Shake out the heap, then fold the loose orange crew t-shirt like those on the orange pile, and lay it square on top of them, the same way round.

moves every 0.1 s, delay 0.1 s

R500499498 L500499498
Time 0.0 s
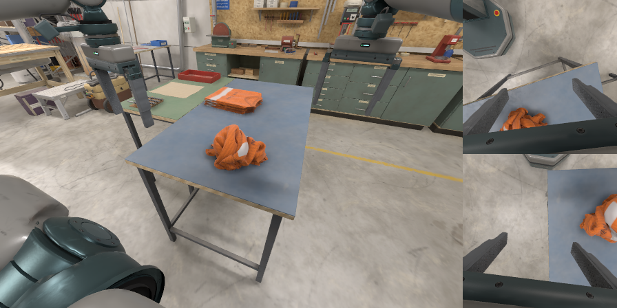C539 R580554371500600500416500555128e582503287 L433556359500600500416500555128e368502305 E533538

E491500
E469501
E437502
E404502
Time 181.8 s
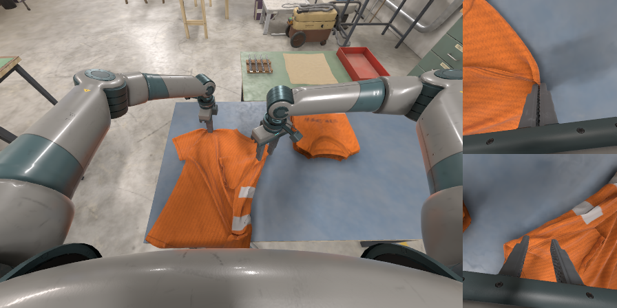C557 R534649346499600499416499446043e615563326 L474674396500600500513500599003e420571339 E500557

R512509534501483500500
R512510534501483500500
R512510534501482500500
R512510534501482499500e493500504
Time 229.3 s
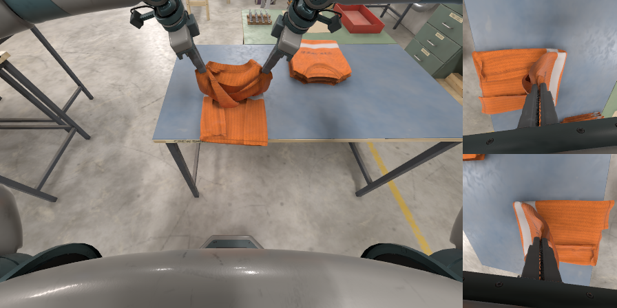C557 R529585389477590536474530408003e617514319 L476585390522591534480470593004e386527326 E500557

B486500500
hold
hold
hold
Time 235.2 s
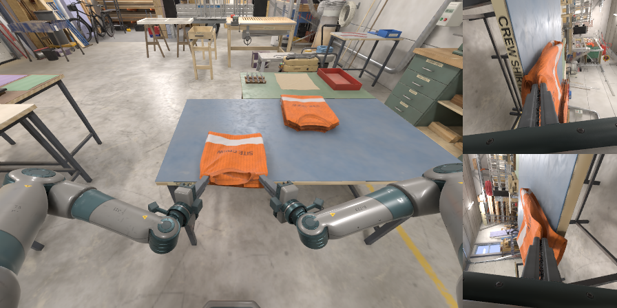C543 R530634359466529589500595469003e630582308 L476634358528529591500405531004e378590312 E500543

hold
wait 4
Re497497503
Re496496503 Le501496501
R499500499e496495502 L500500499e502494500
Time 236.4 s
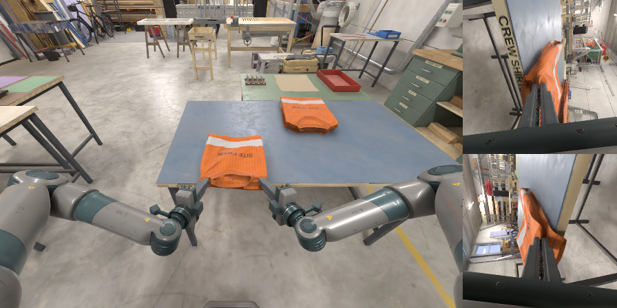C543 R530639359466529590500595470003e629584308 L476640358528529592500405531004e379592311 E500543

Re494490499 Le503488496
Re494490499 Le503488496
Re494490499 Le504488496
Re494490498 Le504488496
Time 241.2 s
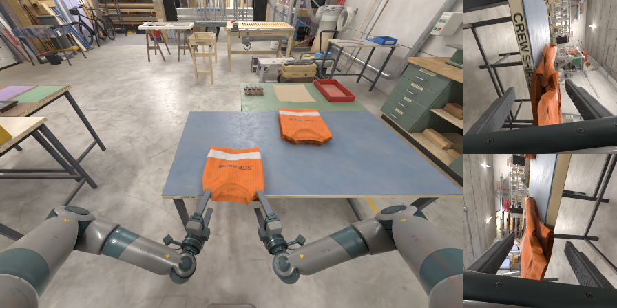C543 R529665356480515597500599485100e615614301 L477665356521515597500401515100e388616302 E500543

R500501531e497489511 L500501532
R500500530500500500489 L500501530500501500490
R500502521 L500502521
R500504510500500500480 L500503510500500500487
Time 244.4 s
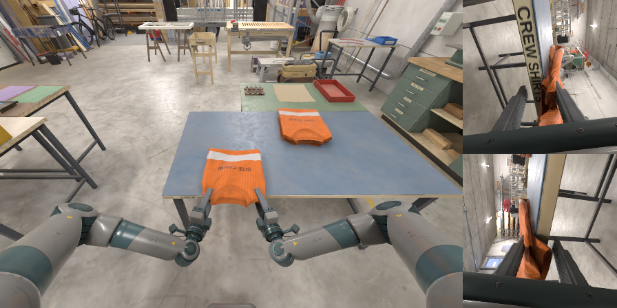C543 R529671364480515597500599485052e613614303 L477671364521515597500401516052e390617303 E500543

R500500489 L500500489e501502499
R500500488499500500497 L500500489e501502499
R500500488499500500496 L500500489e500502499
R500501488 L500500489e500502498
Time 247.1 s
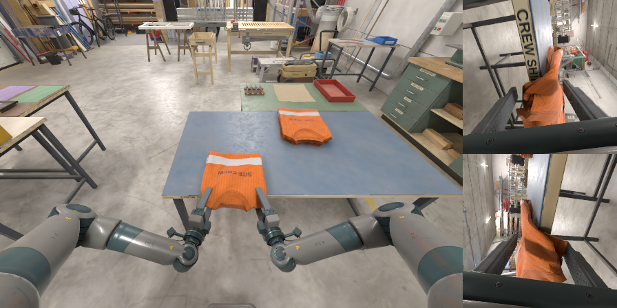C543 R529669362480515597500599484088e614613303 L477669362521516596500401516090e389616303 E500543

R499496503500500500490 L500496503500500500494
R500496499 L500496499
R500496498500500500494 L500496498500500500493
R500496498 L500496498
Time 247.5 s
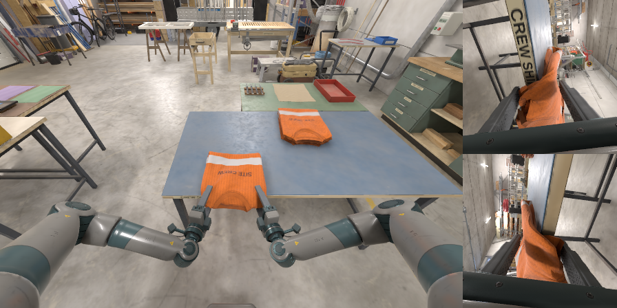C543 R529668364480515597500599484070e614613303 L477668364521516596500401516070e389615304 E500543

R500496497500500500497 L500496498500500500497
R500497495 L500497495
R500498492500500500497 L500498492501500500497
R500500489 L500499489e501502499
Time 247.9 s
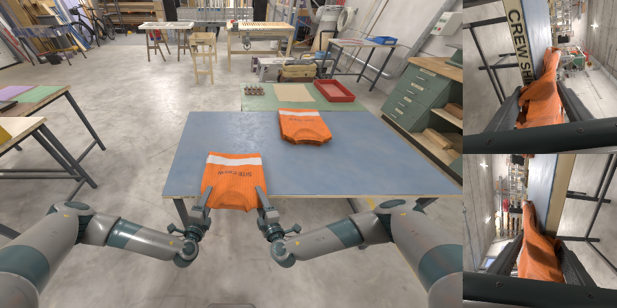C543 R529667363480516597500599484064e615613302 L477667363521516596500401516064e389615303 E500543

R500500489501500500490 L500500489500500500492
R500499492501500500491 L500499492
R500498496501500500492 L500499496500500500490
R500497498 L500498498500500500491
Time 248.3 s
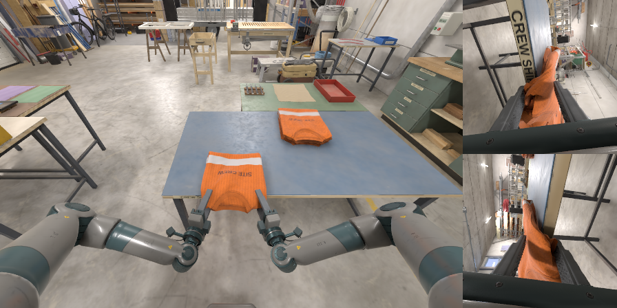C543 R529667360480515597500599485055e615614301 L477667360521516596500401516046e389616303 E500543

R500498498500500500490 L500498498500500500493
R500498498500500500492 L500497498
R500498498500500500490 L500497498500500500490
R500497498500500500490 L500498498501500500490
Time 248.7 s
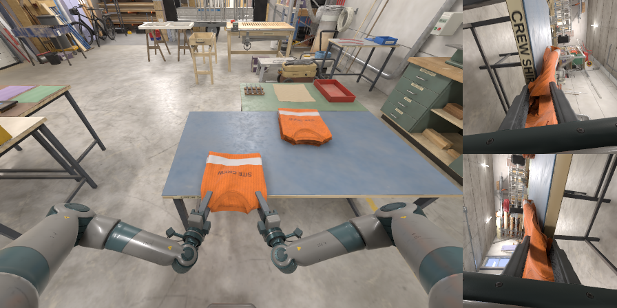C543 R529666359480515597500599485035e615614301 L477666360521516596501401516029e388616303 E500543

L500498498
hold
hold
hold
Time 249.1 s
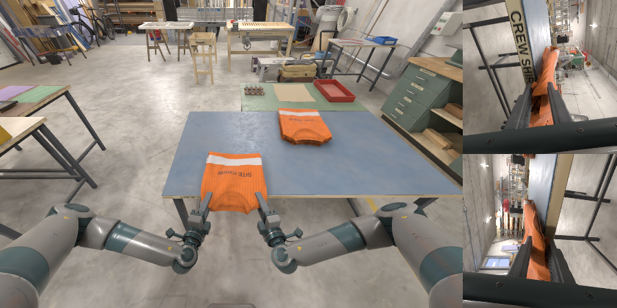C543 R529666359480515597500599484029e615613301 L477666359521515597501401515029e388616303 E500543

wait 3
R500498499500500500495 L500498499500500500495
R500498499500500500490 L500497499500500500490
R500497498
R500497498500500500493 L499497499500500500492
hold
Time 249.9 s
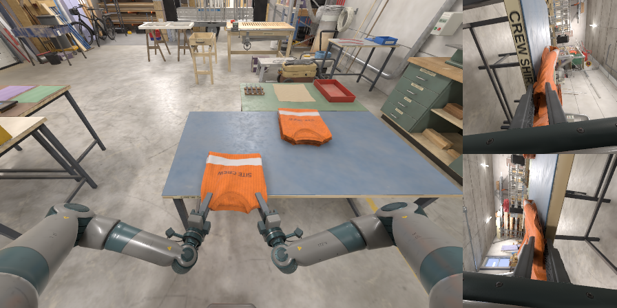C543 R529665359480515597500599484014e616613301 L477665359521515597500401515014e388616303 E500543

R500498499 L500498498
R500498499
R500498499500500500494 L500499499500500500494
R500499499 L500499499
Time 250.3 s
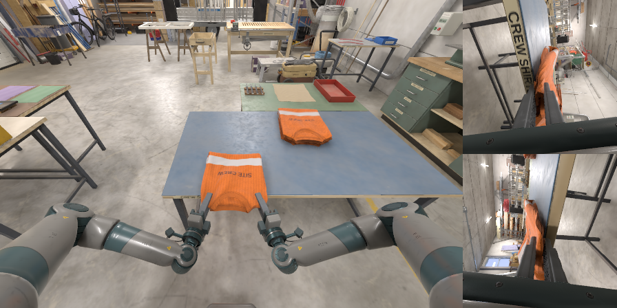C543 R529665359480515597500599484011e616613301 L477665359521515597500401516012e388616303 E500543

R500500498
hold
R500500498500500499495 L500500499500500500494
hold
R500501499 L500500498
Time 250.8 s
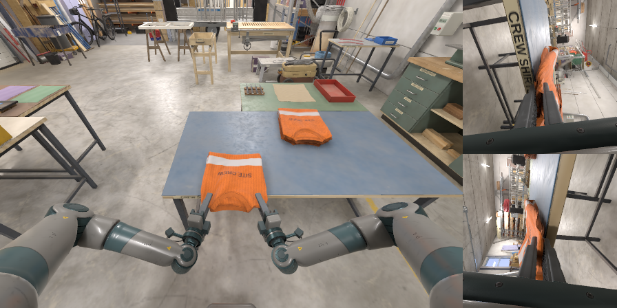C543 R529665359480515597500599485010e616613301 L477665359521515597500401516011e388616303 E500543

hold
hold
hold
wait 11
R500492499497500500500e502491505 L500492500498500500500
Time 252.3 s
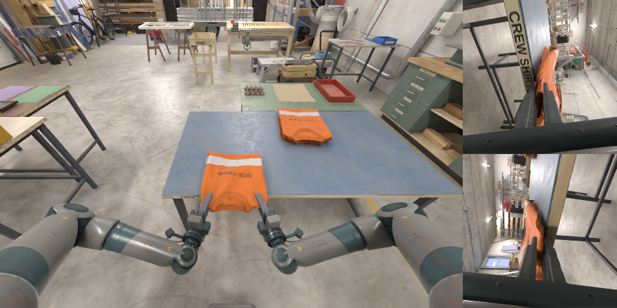C543 R529665359480515597501599485010e616613301 L477665359521515597500401516011e388616303 E500543

R500485500495500500500e506485508 L500485501495500500500
R500479502493500500500e508481509 L500479502494500500500
R500479502493500500500e509481508 L499479502494500500500
R499478502494500500500e508481508 L500478502494500500500
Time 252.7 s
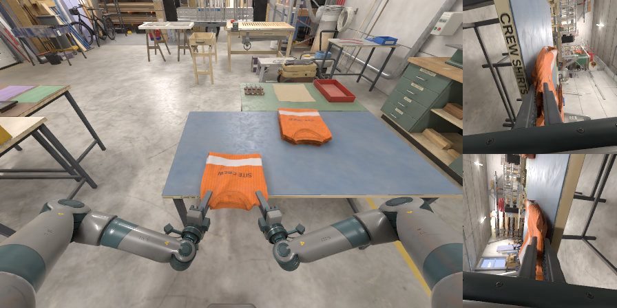C543 R529659360480522596501598478010e618608304 L477659360521521595500402522011e386611305 E500543

R500477502493500500500e507480508 L500477502493500500500
R500472507492500500500e508475511 L500472507492500500500
R500467512490500501500e509467514 L500467512490500500500
R499463514489500500500e509463515 L500464515489500500500
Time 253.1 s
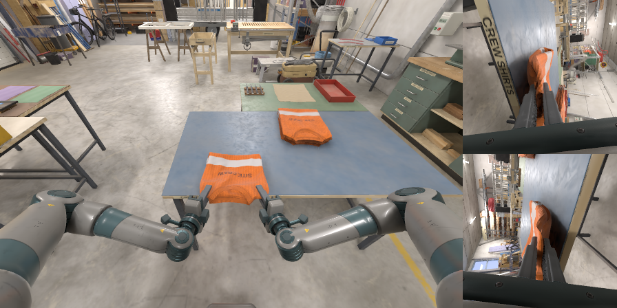C543 R529650362480531593500595469010e621599307 L477650362521531593500405531011e383603309 E500543

R500462515489500500500e508459515 L500462515489500500500
R500462514489500500500e507457515 L500462515489500500500
R500463514489500500500 L500464513490500500500
R499474509 L500474509493500500500
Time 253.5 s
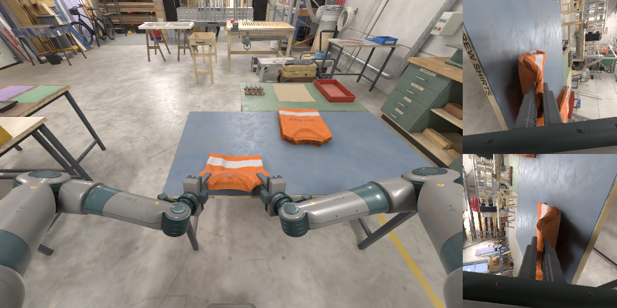C543 R529637368480543588500590456010e624585312 L477637368521543588500410544011e380589314 E500543

R500487504496500500500
R500496500
hold
hold
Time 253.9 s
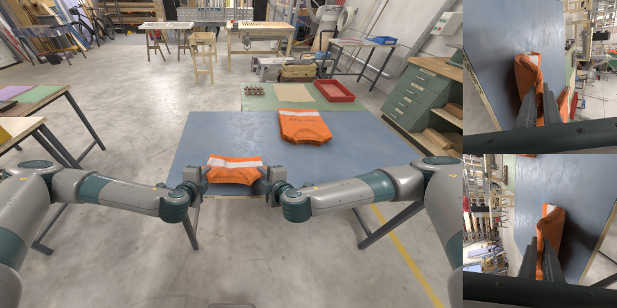C543 R529634369480546587500588453010e624581313 L477634369521546587500411547011e380586315 E500543

hold
L500499499499500500500
R500498501 L500497500
R500488509497500500500 L500488509497500500500e500482507
R500478518494500500500 L500478518494500500500
R500470524492500500500 L500470525492500500500
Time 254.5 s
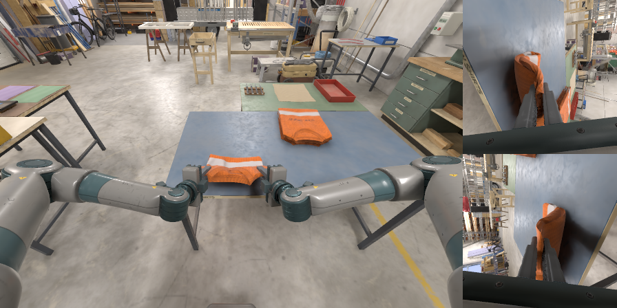C543 R529632371480547586500588452010e624577314 L477632371521547586500412548011e380581317 E500543

R500468526491500500500 L500468526491500500500
R500467526491500500500e500458508 L500467527491500500500
R500466526491500500500e499458507 L500467526491500500500
R499466526491500500500e497458507 L500467526492500500500
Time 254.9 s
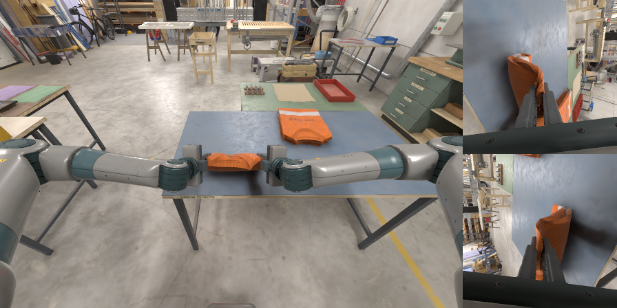C543 R529621380480556580500582443010e624563317 L477621381521556580500418558011e380567320 E500543

R499467527492500500500e495462507 L500467526492501500500
R500470528493500500500 L500470528493501500500
R500472529493500500500 L500471529493500500500
R500473529494500500500 L500473529494500500500
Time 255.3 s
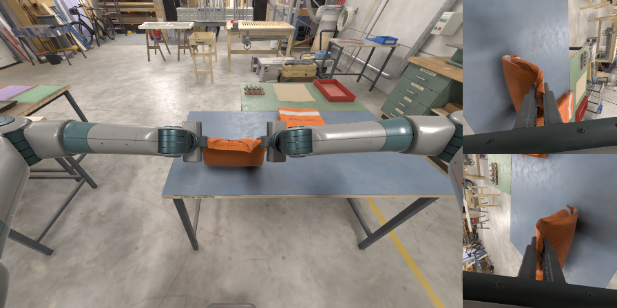C543 R529610391480564575500576435010e623550319 L477610391521564574501424565011e381555322 E500543

R500474529494500500500 L501474530494500500500e510474506
R500474529494500500500 L500474530495500500500
R500474530494500500500 L500474530495500500500
R500474530495500501500 L500475529495500500500
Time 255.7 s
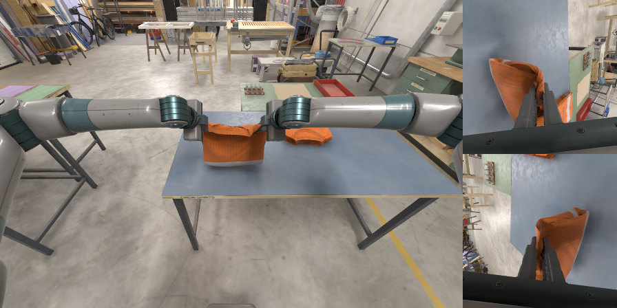C543 R529602402480569569500571429010e619542321 L477602402521569569501429570011e385547324 E500543

R500473529495500500500 L500474528494500500500
R500469523496500500500 L500469523495500500500
R500465515496500500500 L500464516
R500461510 L499460510498500500500
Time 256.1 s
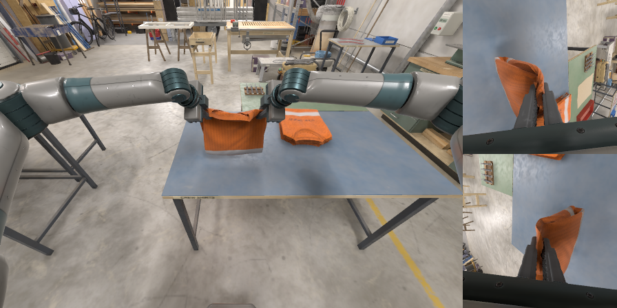C543 R529592411480573565500566425010e614536322 L477592412521574564501434575011e389540326 E500543

R500460508497500500500e489478501 L500460508497500500500
R500459508 L500460508497500500500e513477502
R500461509497500500500 L500461509497499500500
R500461509497501500500 L500461509497499500500
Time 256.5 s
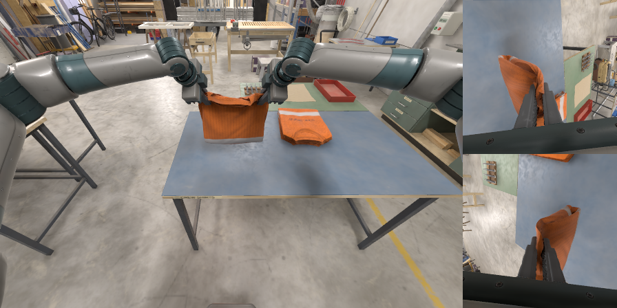C543 R529578415479575563500564423010e611527322 L477578415521576562501436577011e393532326 E500543

R500463508497501500500 L500462508
R499473505 L500473505
L500486502
hold
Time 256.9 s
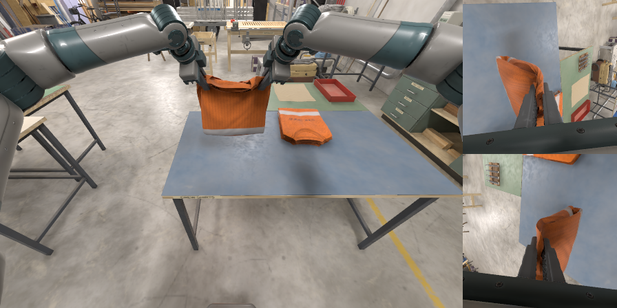C543 R529567418480577560499562421010e608523323 L477567418521577560500438579011e396527326 E500543

hold
hold
L500499498499500500500
hold
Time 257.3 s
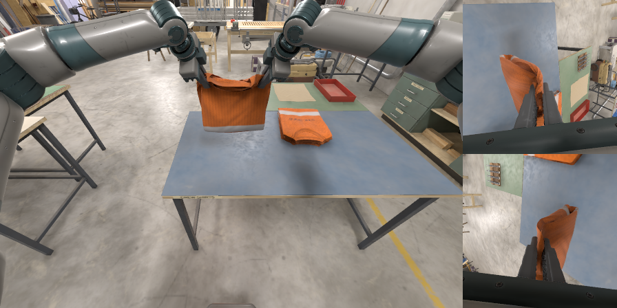C543 R529566418480577561499562421010e608523323 L477566419521577561500438579011e396527326 E500543

hold
hold
B501499500
B504496499
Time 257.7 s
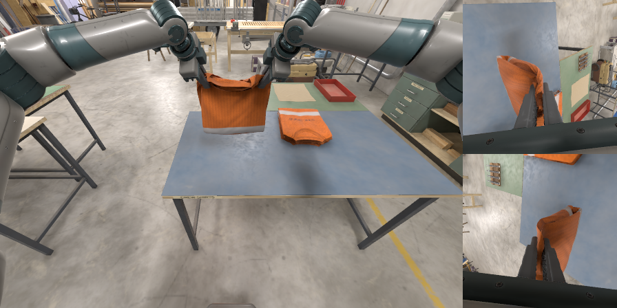C543 R529566418480577561499562421010e608523323 L477566419521577560500439579011e396527327 E500543

B509490499
L501500500 B515483498
B521477497
R505501501499499501500 B526471496
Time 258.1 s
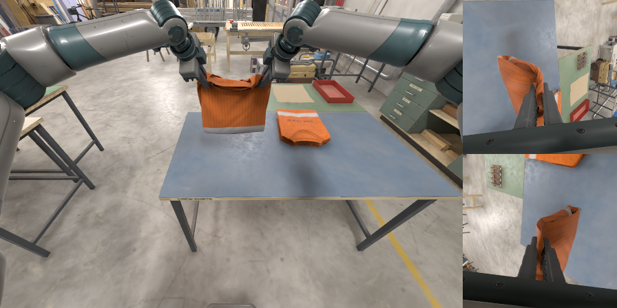C543 R529566419480577561500562422010e610523325 L477566419521577560500438579011e399527329 E500543

R503500500 B531466495
B535461495
B538458494
B541454494
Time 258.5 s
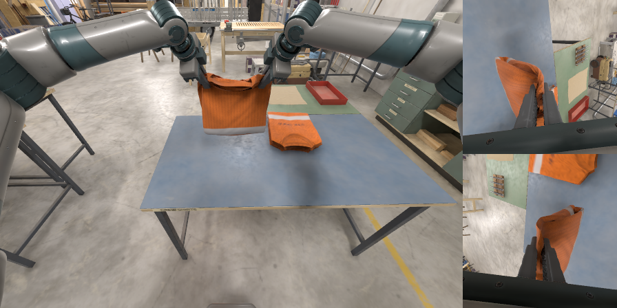C543 R529566419479577560500561421010e611523325 L477566419521577560500439579011e399527329 E500543

B544451493
B546449493
B546448493
B547448493
